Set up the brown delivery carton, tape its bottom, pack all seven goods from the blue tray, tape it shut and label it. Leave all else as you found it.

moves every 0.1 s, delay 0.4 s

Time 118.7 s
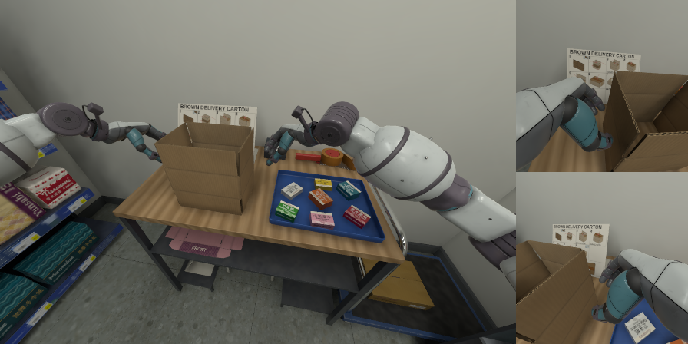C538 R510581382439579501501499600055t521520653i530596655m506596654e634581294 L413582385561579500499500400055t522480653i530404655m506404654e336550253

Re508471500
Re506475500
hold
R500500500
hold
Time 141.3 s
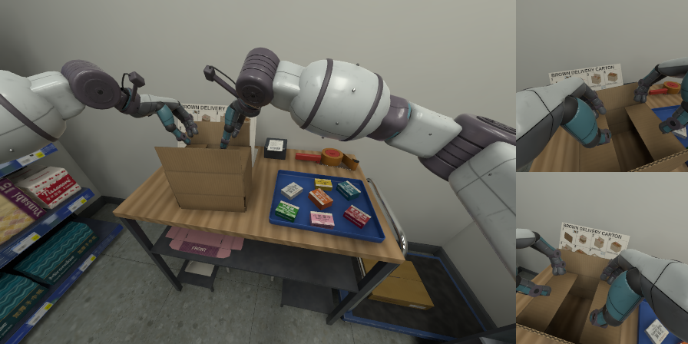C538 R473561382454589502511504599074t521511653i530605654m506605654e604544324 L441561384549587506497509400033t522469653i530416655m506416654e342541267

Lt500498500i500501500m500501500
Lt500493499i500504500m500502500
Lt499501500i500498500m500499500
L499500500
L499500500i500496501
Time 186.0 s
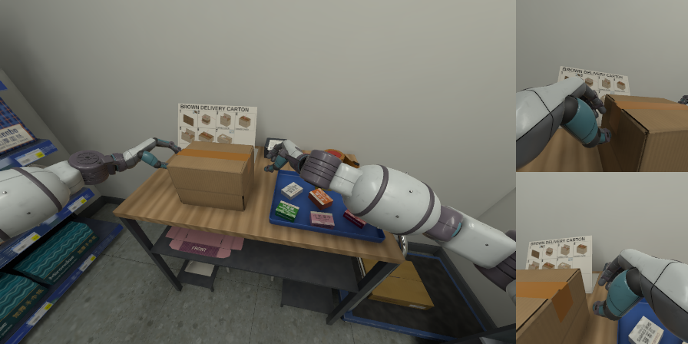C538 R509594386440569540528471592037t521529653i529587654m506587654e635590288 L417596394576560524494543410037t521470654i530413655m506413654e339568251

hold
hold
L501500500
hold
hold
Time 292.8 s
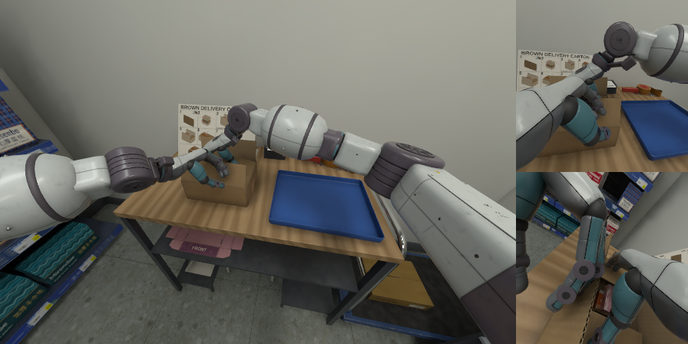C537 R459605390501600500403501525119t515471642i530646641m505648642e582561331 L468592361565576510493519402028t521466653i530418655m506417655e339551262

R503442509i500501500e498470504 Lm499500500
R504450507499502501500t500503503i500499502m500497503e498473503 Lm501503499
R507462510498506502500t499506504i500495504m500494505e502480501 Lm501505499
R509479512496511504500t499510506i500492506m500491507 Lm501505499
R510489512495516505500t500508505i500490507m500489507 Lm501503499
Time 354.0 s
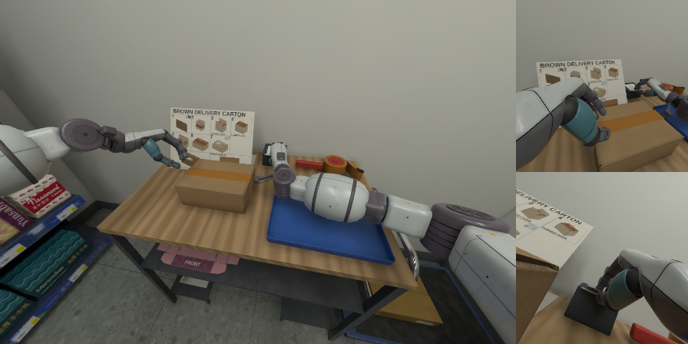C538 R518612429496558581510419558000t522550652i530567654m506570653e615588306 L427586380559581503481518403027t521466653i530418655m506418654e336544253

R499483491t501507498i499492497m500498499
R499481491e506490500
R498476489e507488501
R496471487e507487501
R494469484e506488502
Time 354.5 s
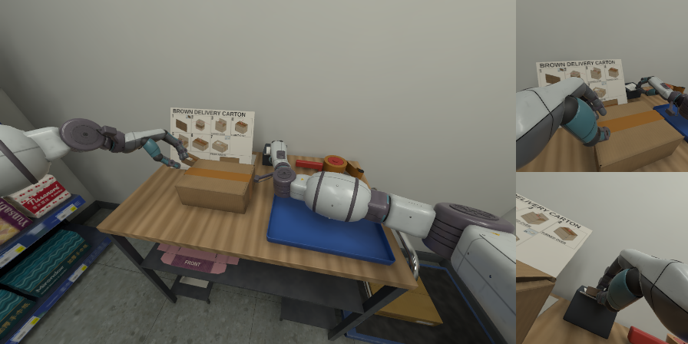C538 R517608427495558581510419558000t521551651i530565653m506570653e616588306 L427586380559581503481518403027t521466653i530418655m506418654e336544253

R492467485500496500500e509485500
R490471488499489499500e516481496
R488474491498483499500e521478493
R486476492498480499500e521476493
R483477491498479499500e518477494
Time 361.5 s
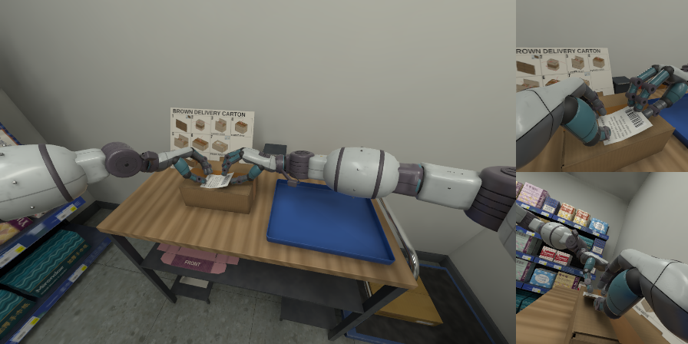C538 R475596370423563496438426528021t522537652i530577654m506579654e626563308 L448601377559581504481518403028t523465653i530418655m506417655e340546262

R541485493t500490500i500511500m500511500 Lm500500499
R540486493t500492500m500507500 Lt494504500m500501499
R537486494t500496500m500502500
R524492496m500499500 L499505500
R509497499m500498500 Lt494505500
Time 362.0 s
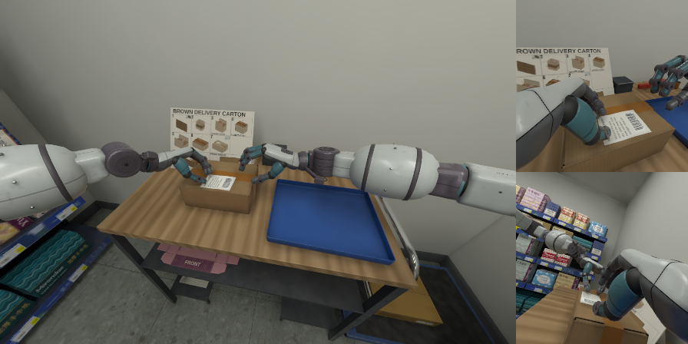C538 R494590367423564496438426528045t521526653i530590655m506593655e639557298 L448601377559581504482518403027t523465654i530418655m506417655e340546262

hold
Lt494506500
R499500501
Lt493506500
L500505500500499500500
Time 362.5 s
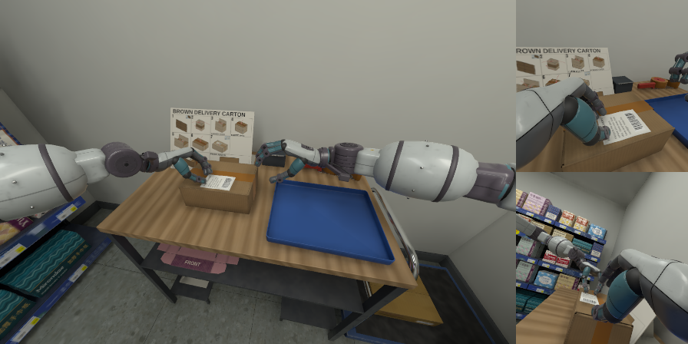C538 R507586364423563496438426528055t521520653i530596655m506596655e647552288 L448601376559581503481518403026t522465653i530418655m506418654e339546262

L503505498t493506501
L506505495500498501500
L510505494500498501500t494506501
L514506495500498500500e502499504
L517507496t498509502
L518507497t499510502
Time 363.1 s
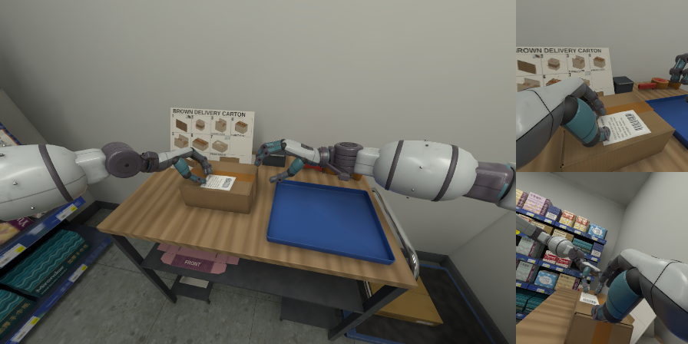C538 R506586364423564496438427528055t521520653i530596655m506596655e648552289 L448601376559580504483518403027t521465652i530418655m506418654e340546262

L518507497t500510502
L518507497t501511502
L513507498t501510502
Lt501510502
Lt500509502
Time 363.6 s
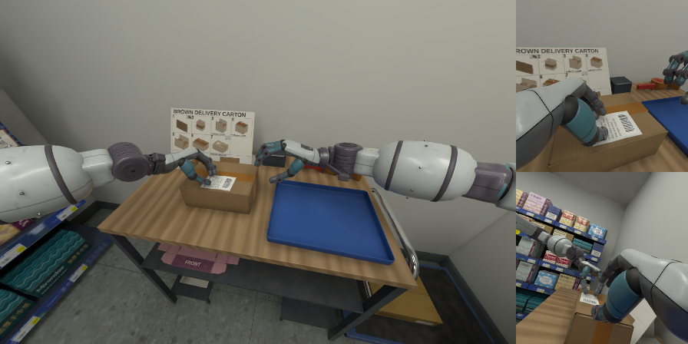C538 R506586364423564496438427528055t521520653i530596655m506596655e648552289 L453601375559581505485517403025t517463652i530418655m506418654e341546264

Lt500509502
hold
R503510501503500499500t500503500i500497500m500496500
R507528501508499496500t500507500i500493500m500493500 Lt500509501
R510542502512499493500t500510500i500490500m500490500
R511547502513499492500t500511500i500489500m500490500
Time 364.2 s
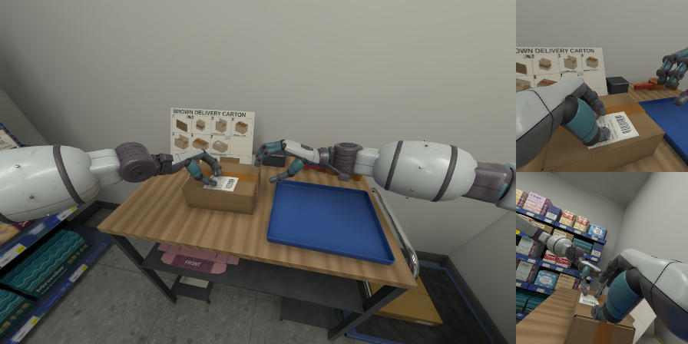C538 R506586364423564496438427528055t521520653i530596655m506596655e648552289 L459601374559581505485517403028t521466654i530418655m506418654e342547266

R508542502511499493500t500510500i500489500m500489500 Lt500508501
R502534502508499495500t500508500i500495500m500495500
R495523502505499497500t500503500i500496500m500496500
R491515503t500499500i500499500m500499500
R489512503t500503499i500496499m500497499 Lt500508501
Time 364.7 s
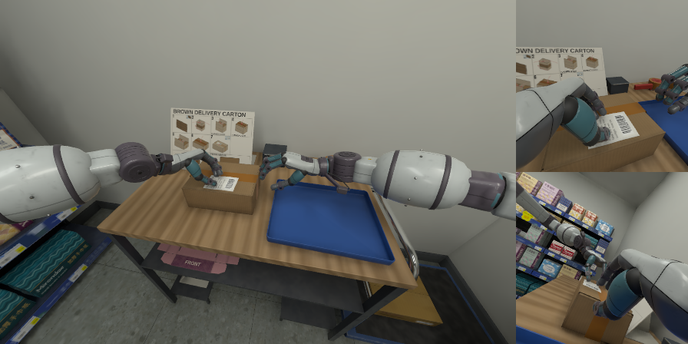C538 R510600365428569504432428517035t521530653i530585655m506585655e648557288 L459601374559581505485517403028t521467653i530418655m506418654e342547266

R488510503t500501500i500499500m500499500
R490508502t500502500i500499500m500499500
R495504501t500505499i500497500m500498500 Lt500507501
Rt500501500i501500500m499500500
Ri500501500m500501500
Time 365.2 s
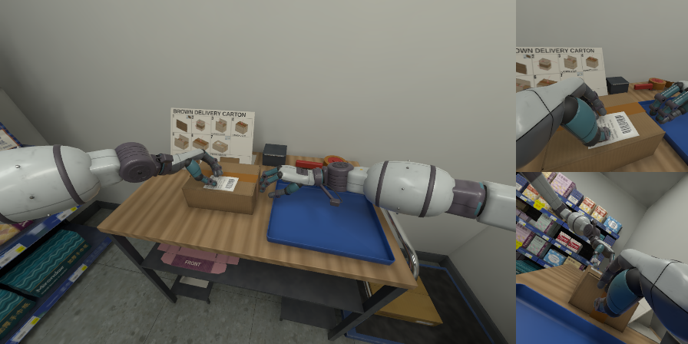C538 R508612366431572509429431510021t521537653i530578654m506578654e645562290 L459601374559581505485517403028t521467653i530418655m506418654e342547266

Rm500501500
L503506499
L508506498499499500500
L514506496498498500500
L519506496t499507502
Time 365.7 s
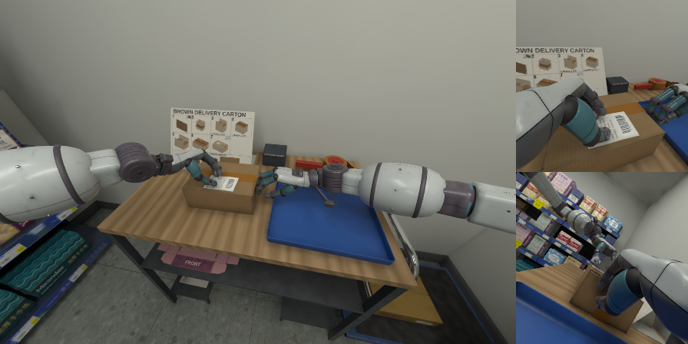C538 R505614367431572509429431510017t521540653i530577654m506577654e643563291 L459601374559581505485517403028t522467653i530418655m506418654e342547266

L521506497
L522506497t498505501e507505512
L522506497t498504501
L521506497t498503500
L521505497
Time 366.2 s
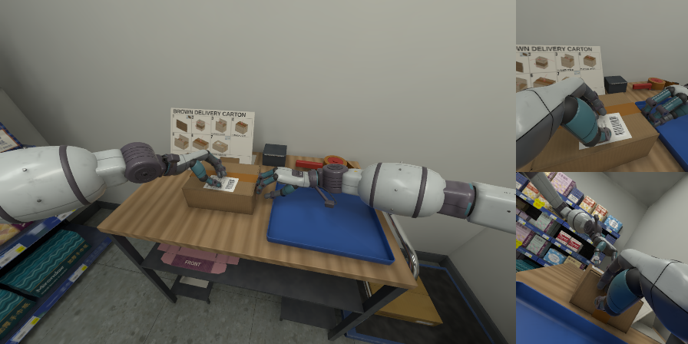C538 R505614367431572509429431510018t521539653i530577654m506578654e643563291 L464601373559581504486515402030t523469654i530418655m506418654e343548268

L520504497t497502500
L517499498
L509487500
L499474502500499500500t498503500i500498500m500498500
L486464508496497499500t501503499i500495500m500494500e495477495
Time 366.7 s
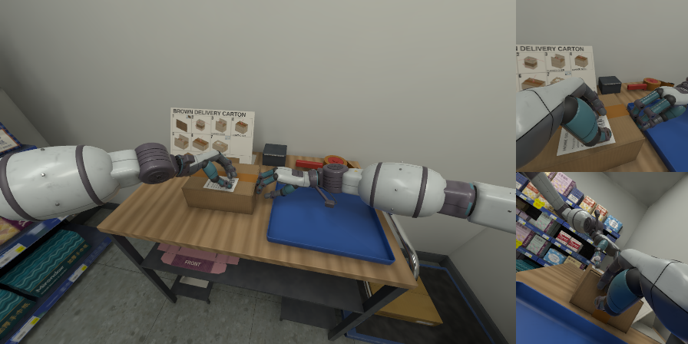C538 R505614366431572509429431510018t521539653i530577654m506578654e644563291 L474601371559581504486515402030t522468654i530418655m506418654e346549273

R502497499t500498500i500502500m500502500 L476463513491495497500t501504499i500492500m500492500e495474494
R516486497t500494500i500505500m500505500 L467464520487492495500e495476493
R529473496t500491500i500509500m500508500e519478482 L462466524484491494500t501502500
R529459496t500489500i500510500m500510500e520471481 L460465526483490494500
R517453493501499500500t500489500i500511500m500511500e514472486 L461464525483490494500
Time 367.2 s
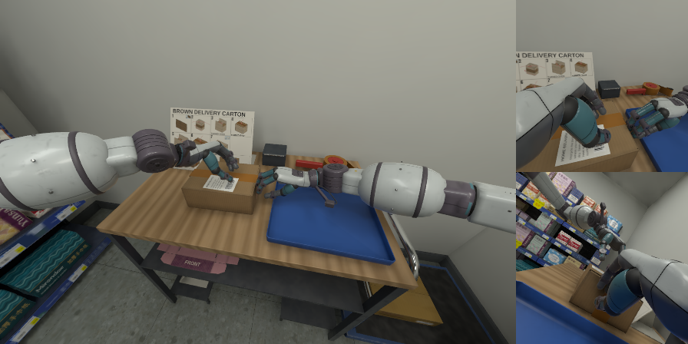C538 R505614366431572509429431510018t521539653i530577654m506578654e643563291 L473591372559580503489512401037t520472653i530415655m506414654e347546275

R501460486503496497500t500489500i500511500m500511500e508473493 L460466525484490494500
R489471479506493495500t500489500i500511500m500511500 L459467525484490494500
R479485470509490492500t500489500i500510500m500511500 L459467526483490494500
R473492464511489491500t500489500i500510500m500510500 L459466526483489494500
R469496460512488490500t500489500i500511500m500510500 L460465525484489494500
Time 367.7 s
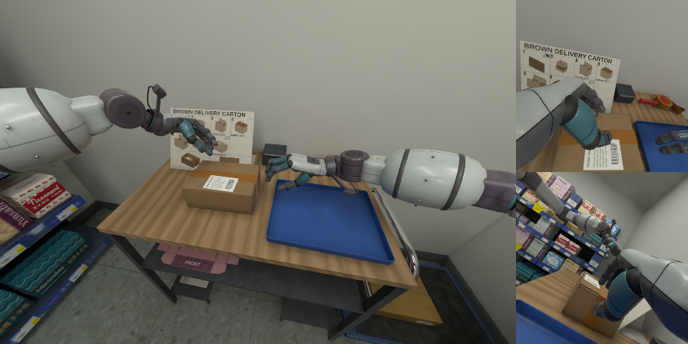C538 R515597364431572510428431509046t521525653i530591654m506591654e650554284 L454573384569572492505484401045t521475653i530410655m506410654e345537273

R468498459512487490500t500489500i500511500m500510500 L463468523485491495500
R468498458513487490500 L476480515490494497500
R471498462512488490500m500504500 L490493507
R481498475507492493500
hold
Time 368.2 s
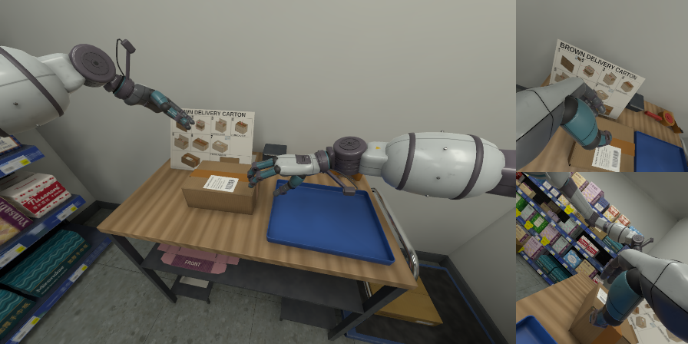C538 R504591347441580512420443484081t521508653i530609655m506609654e650542286 L434555396579560486518456412045t521475653i530410655m506410654e348532276

R500500498500499500500
hold
hold
R500500501
hold
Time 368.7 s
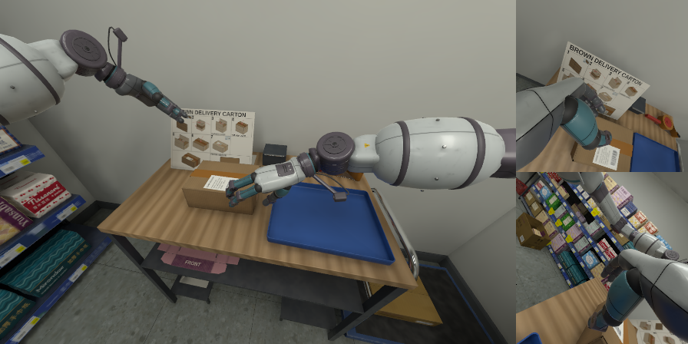C538 R494591335449584516417456466092t521502653i530614655m506614654e644531293 L430551399580558485521450416045t521475653i530410655m506410654e351530279

hold
L500501500
hold
hold
hold
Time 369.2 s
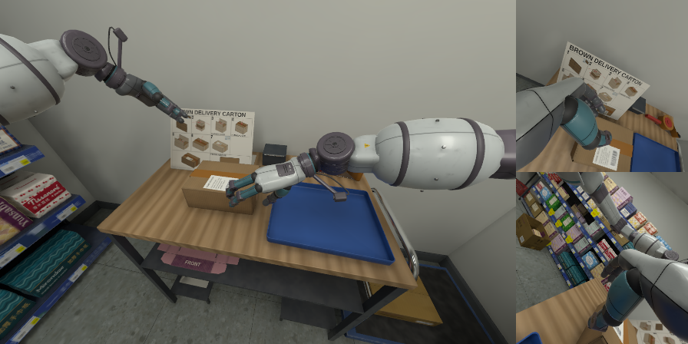C538 R494591335448584516417455466092t521502653i530614655m506614654e644532293 L430551399580558485521450416045t521475653i530410655m506410654e350530279

hold
B500502499
B500505497
B500509494
B500513492
B501517490
B501520487
L499500500 B501523485
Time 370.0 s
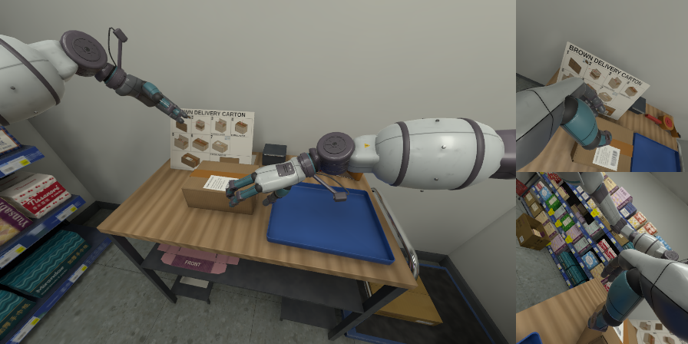C538 R494591335448584516417455466092t521502653i530614655m506614654e644532293 L430551399580558485521450416045t521475653i530410655m506410654e350530279

B501526483
B502530481
B502532479
B502535478
B502536477
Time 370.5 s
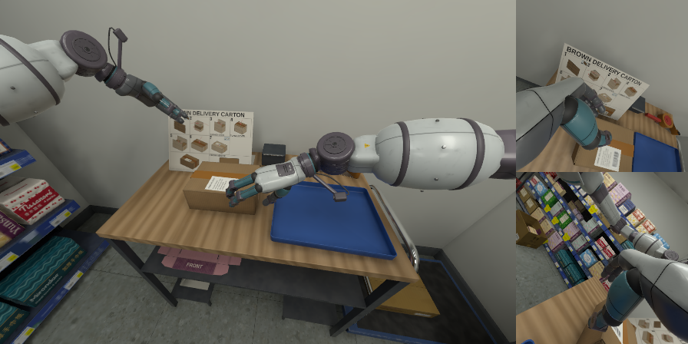C538 R494591335448584516417455466092t521502653i530614655m506614654e644532293 L430552398580558485521450416045t521475653i530410655m506410654e350530279

B502538476
B502540475
B502541474
B502542473
B502542473
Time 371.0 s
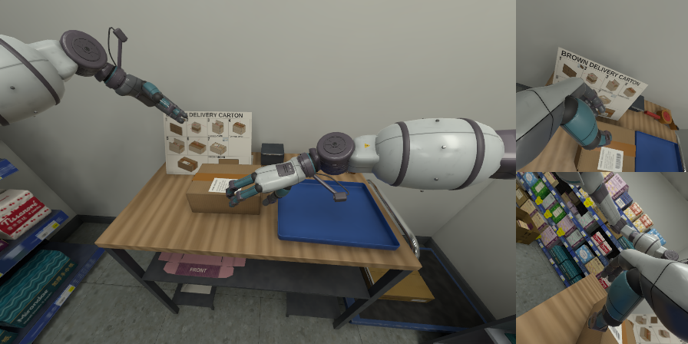C538 R494591335448584516417455466092t521502653i530614655m506614654e644532293 L430551398580558485521450416045t521475653i530410655m506410654e350530279

B502542474
B503541474
B503540474
B502539475
B502538476
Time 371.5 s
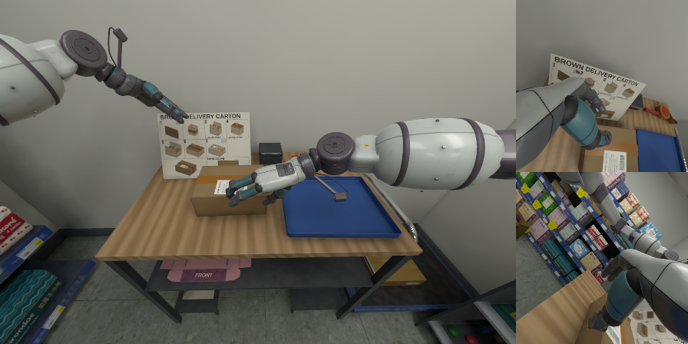C538 R494591335448584516417455466092t521502653i530614655m506614654e644532293 L430551398580558485521450416045t521475653i530410655m506410654e350530279

B502537477
B502535478
B501532479
B501529481
B501526483
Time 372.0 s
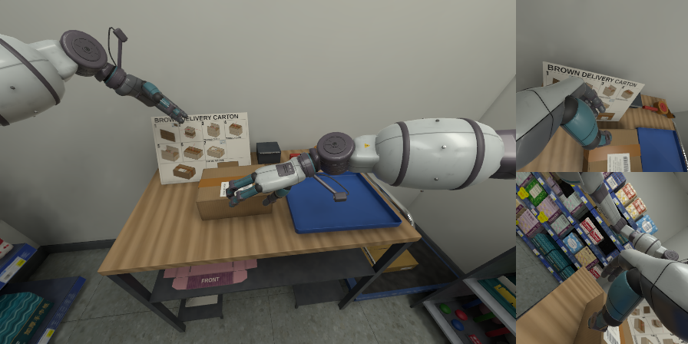C538 R494591335448584516417455466092t521502653i530614655m506614654e644532293 L430552398580558485521450416045t521475653i530410655m506410654e350530278

B501523486
B501520487
B501517490
B501513492
B500509495
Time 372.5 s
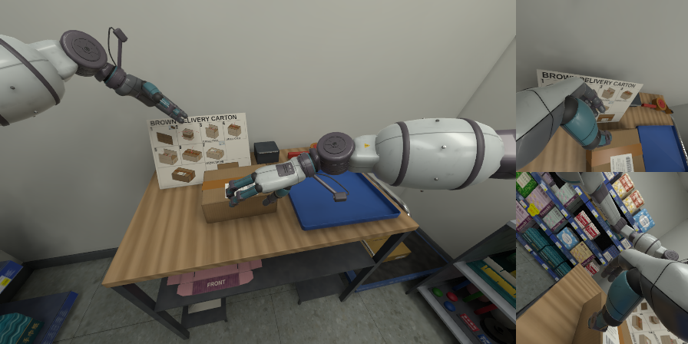C538 R494591335448584516417455466092t521502653i530614655m506614654e644532293 L430551398580558485521450416045t521475653i530410655m506410654e350530279

B500505496
hold
hold
hold
hold
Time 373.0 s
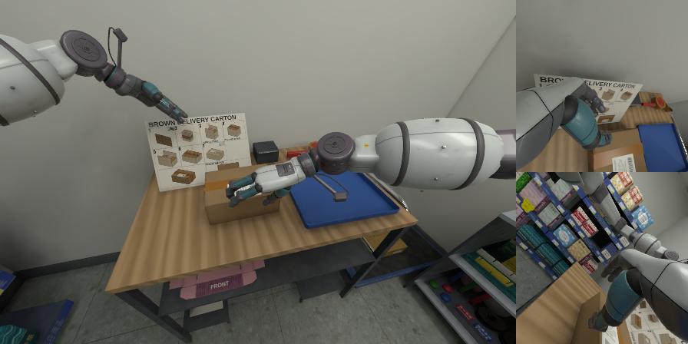C538 R494591335448584516417455466092t521502653i530614655m506614654e644532293 L430552398580558485521450416045t521475653i530410655m506410654e351530278

hold
R497518505 L495500521
R494535511 L491499543500499500500
R492548515 L490501557e533498540
R493547518 L491502559500498500500e536494539
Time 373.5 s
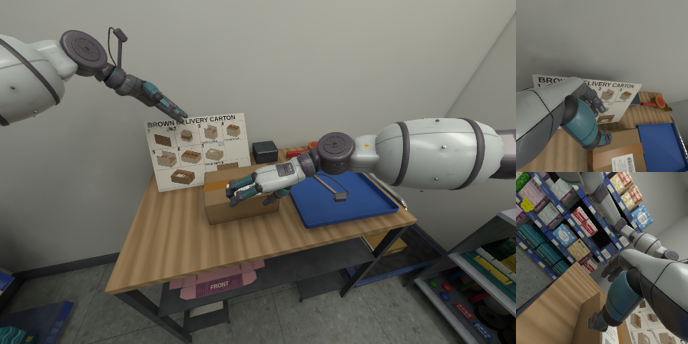C538 R494591335448584516417455466092t521502653i530614655m506614654e644532293 L430551398580558485521450416045t521475653i530410655m506410654e350530279

R495546516500500500500 L490501556
R496540513 L490496550
R498527507 L494499531
R499510503 L499500513
hold
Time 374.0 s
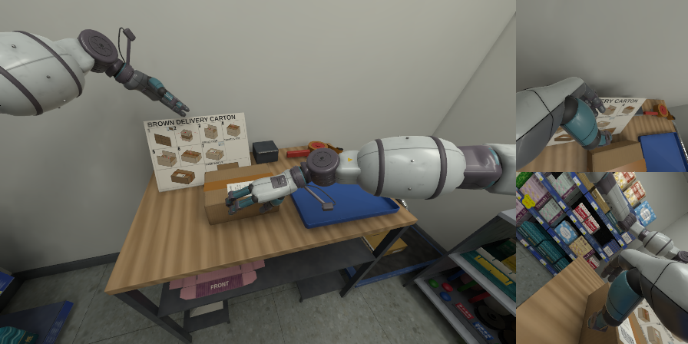C538 R492607339448584515417455466092t521502653i530614655m506614654e640542298 L426551417581557486521449416045t521475653i530410655m506410654e362529292

L499499498501499501500
hold
hold
hold
hold
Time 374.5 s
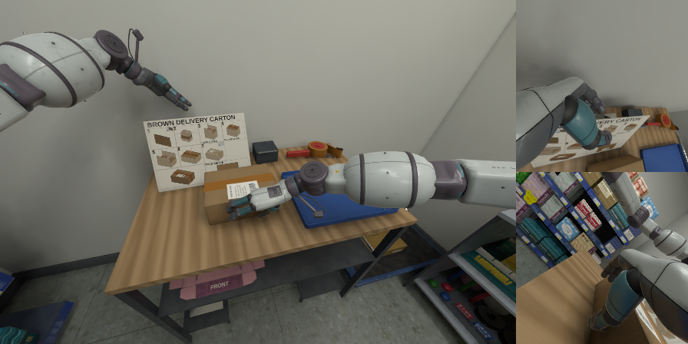C538 R490618343448584515418455465092t521502653i530614655m506614654e636550301 L423551431581558487522450416045t521475653i530410655m506410654e374529303

R501500500 L501500501
R501500500 L501500502
hold
R500501501 L501500501
hold
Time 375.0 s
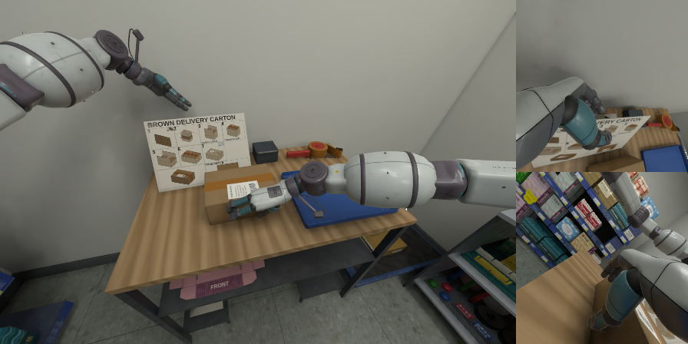C538 R490618343448584516418455465092t521502653i530614655m506614654e636549301 L423551431580558487523450416045t521475653i530410655m506410654e374529303

hold
L502509504t500498500i500502500m500502500
L505518508t500496500i500503500m500501500
L507525510t500498500i500501500m500501500
L508523511t500496500i500503500m500501500
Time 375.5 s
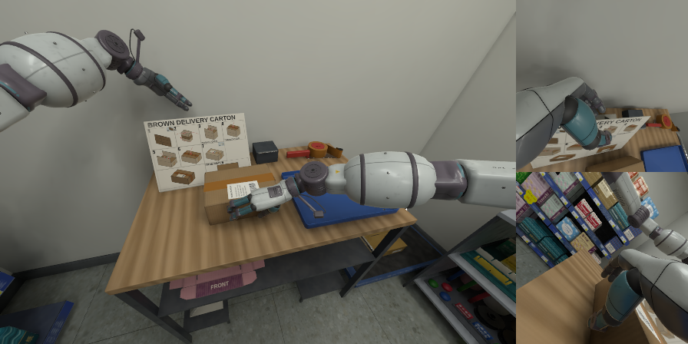C538 R491618344448584516417455465092t521502653i530614655m506614654e637550301 L424551432580558487523450416045t521475653i530410655m506410654e375529304

L507522508t501488498i500508498m500505499
L507520504t500498500i500503500m500503500e503506503
L507518499t500499500i500502500m500504500
L507517495t500496499i500503500m500501500
L507517493t500501500i500501500
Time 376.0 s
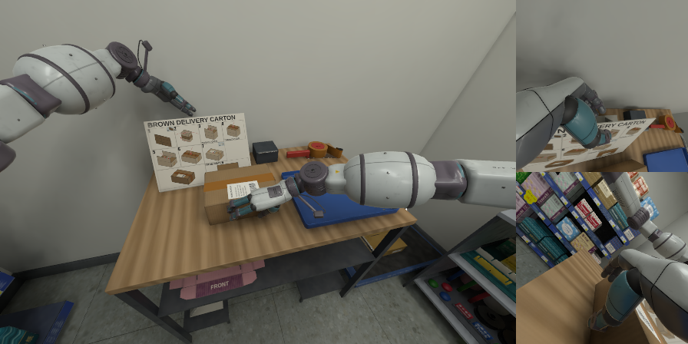C538 R491618344448584516417455465092t521502653i530614655m506614654e637550301 L426559435580558487523450416039t522471653i530412655m506411654e378533307

R500500500 L507515493t499500500m500501500
L504509495t500495499i500504499m500503499
L502504498t500502500i500499500m500499500
Lt500498500i500502500m500501500
Lt500503501i500499501m500500501
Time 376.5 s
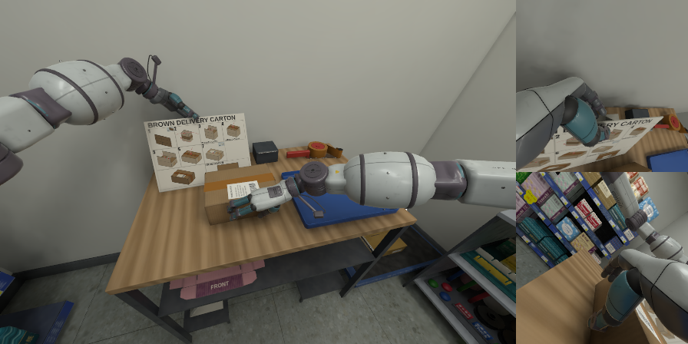C538 R491619344448584516417455465092t521502653i530614655m506614654e637550301 L430569435580558487523450416027t522464652i530419654m506416654e377537306

Lt500498501i500503501m500504501
Lt500498501i500504501m500504501
Lt500496500i500506500m500505500
Lt500496500i500507500m500506500
Lt500496500i500507500m500506500
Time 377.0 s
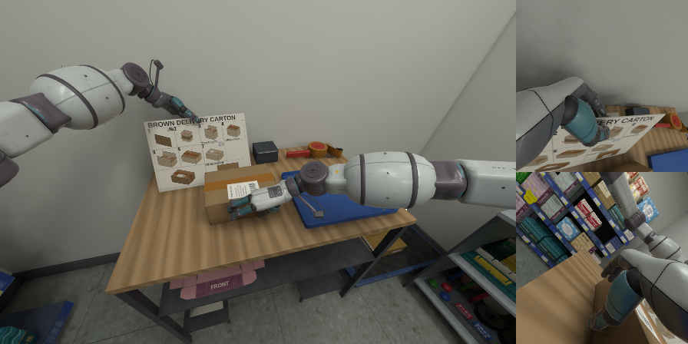C538 R491619344448584516417455465092t521502653i530614655m506614654e637550301 L431571434580558487523450416026t522464652i530419654m506417654e375538305

Lt500496500i500507500m500506500
Lt500496500i500507499m500506499
Lt499496500i500506499m500506499
Lt499496500m500505500
Lt499500500i500501500m500504500
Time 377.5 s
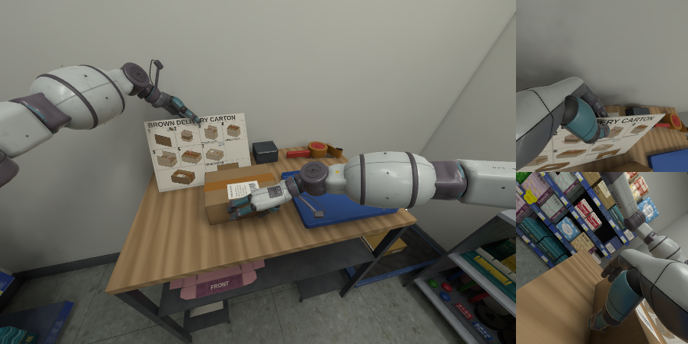C538 R491619344448584516417455465092t521502653i530614655m506614654e637550301 L431571434580558487523450416013t522460653i530428655m506425655e375538305

Lt500495499i500503499m500500499
Lt502485495i499510496m500502498
Lt503475491i499516493m500505497
Lt503473489i499518492m500507497
Li500519492
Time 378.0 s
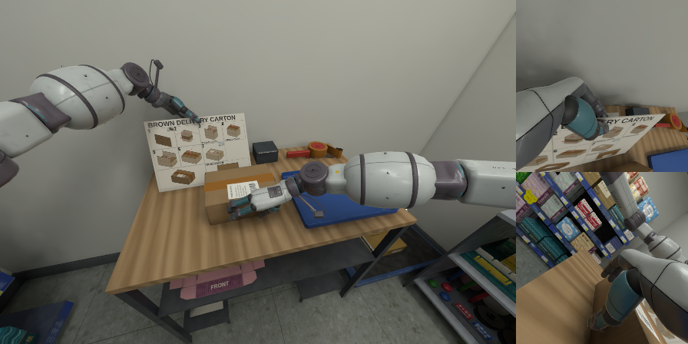C538 R491619344448584516417455465092t521502653i530614655m506614654e637550301 L431571434580558487523450416002t521456654i530434655m506434654e375538305

hold
hold
Lt500473489
hold
hold
Lt500473489i490518491
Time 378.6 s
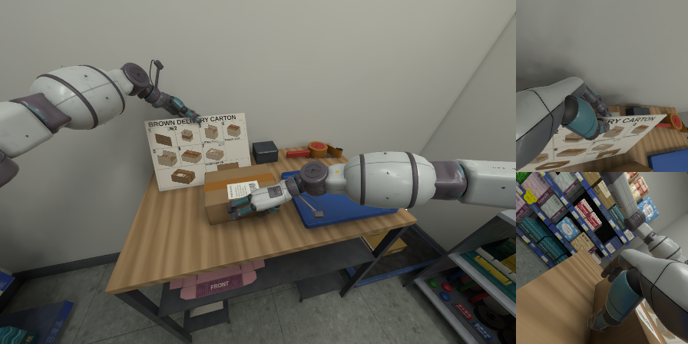C538 R491619344448584516417455465092t521502653i530614655m506614654e637550301 L431572434580558487523450416000t524454653i539437654m506435653e375538305

L499498499
hold
Lt505474489m501507496
hold
hold
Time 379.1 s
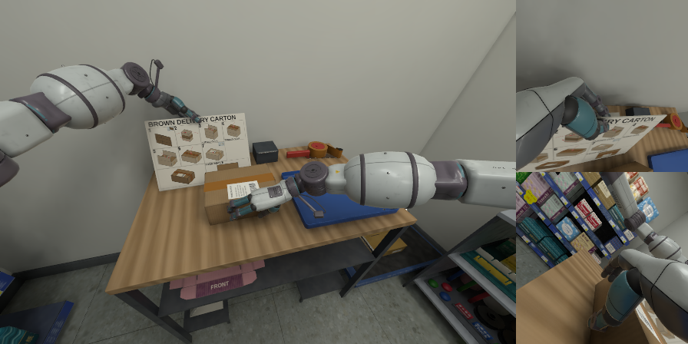C538 R491619344448584516417455465092t521502653i530614655m506614654e637550301 L431571434580559487523450417000t523453653i535436655m505435653e375538305

L500494500
L500487500
L500479499
L499474498t507474490i501518492
L499469497e501483500
L499465497e502481500
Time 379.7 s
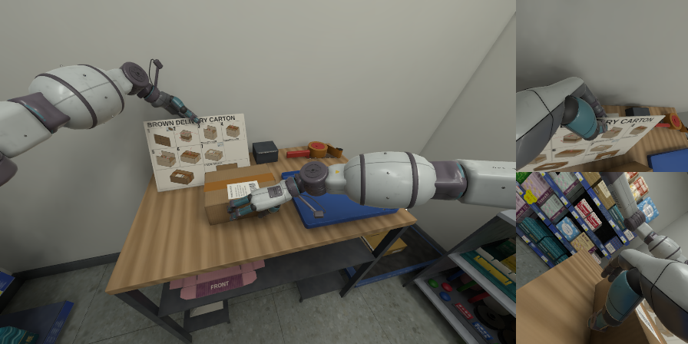C538 R491619344448584516417455465092t521502653i530614655m506614654e637550301 L431571434580558487523450416000t519453652i528436654m506435653e375538305

L500465497e503482500
L500464497e504483501
L500465497499500500500e505483501
L499465497t507473489e505483500
L499465497e505483499
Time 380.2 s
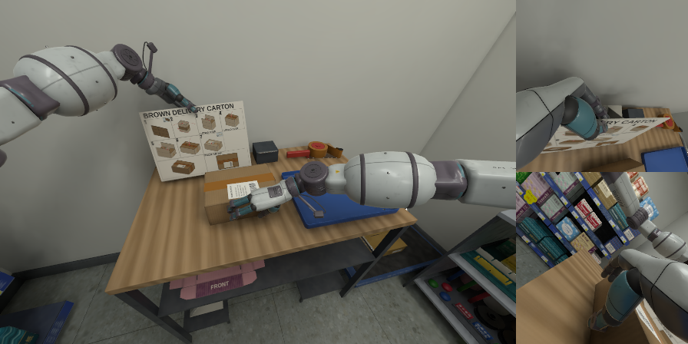C538 R491618344448584516417455465092t521502653i530614655m506614654e637550301 L431558433580558488523451416000t520453653i532438654m506433653e375531304

L499467497
L500477498
hold
Lt508473489i497517492m501510496
hold
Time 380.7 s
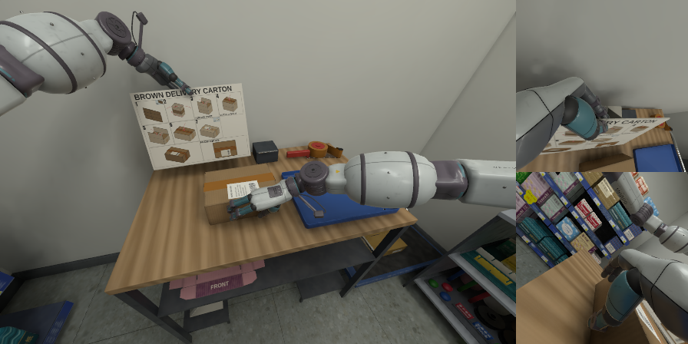C538 R491618344448584516417455465092t521502653i530614655m506614654e637549301 L430540431580558487523450416000t520453653i532438654m506433653e377522305

hold
R498500507 L500499499
R496500515
R493500521
R491500522
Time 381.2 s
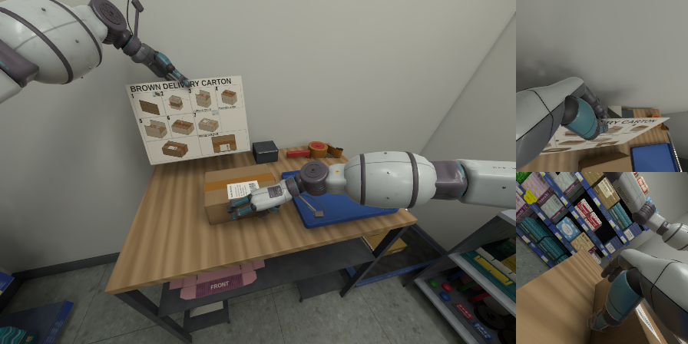C538 R491618344448584516417455465092t521502653i530614655m506614654e637550301 L430535431580558487523450417000t521453653i532438654m507433654e378520305

R490500523500501500500 Lt509473489
R490500523
R490500523
R490500523
R490500522500501500500
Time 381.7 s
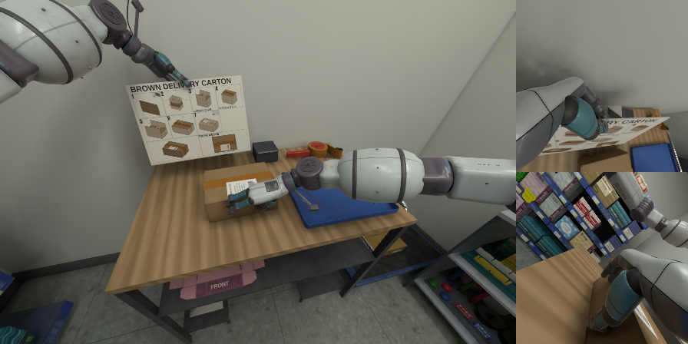C538 R488618351448584515418455465092t522502653i530614655m506614654e633551305 L430535431580558487523450416000t521453653i532438654m507433654e378520305

R490500522
R490500522
R490500522501501500500
R492499517t499500500
R494498509 Lt510472489m500510495
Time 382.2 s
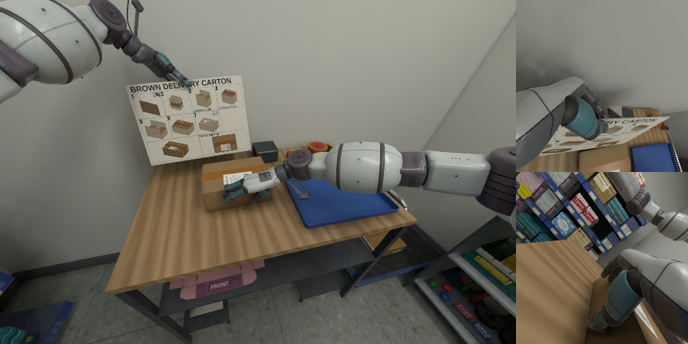C538 R483618362448584516417455466092t522502653i530614655m506614654e625552311 L430535431580558487523450416000t521454653i532438654m507433654e378520305

R499496494
R503493482
R504494483
hold
hold
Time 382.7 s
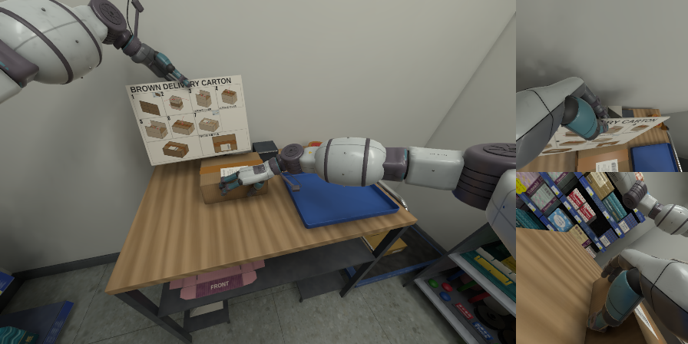C538 R479618371448584516417455467092t522501653i530614655m506614654e619553315 L430535431580558487523450416000t521454653i532438654m507433654e378520305

R500501501
hold
R511496498
R531489495
R548484493
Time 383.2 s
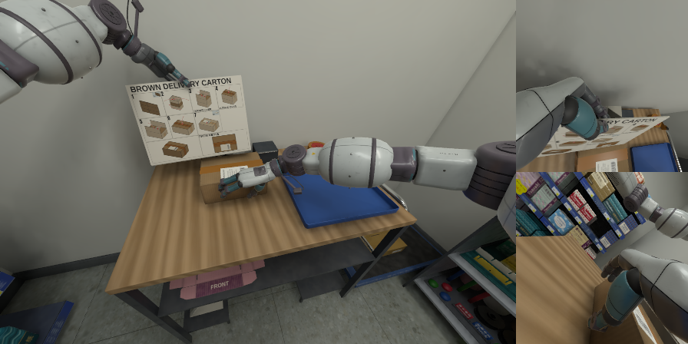C538 R480616366448584517417455467092t521502653i530614655m506614654e622551313 L430534431580558487523450416000t521453653i532438654m507434654e378520305

R553482491 Lt511472488i497518491
R552483492e534488470 L503497493
R551483493499499500500 L506496483500499500500i499516493
R551483493 L508494474i503513495m500509495
R551482491 L510493469
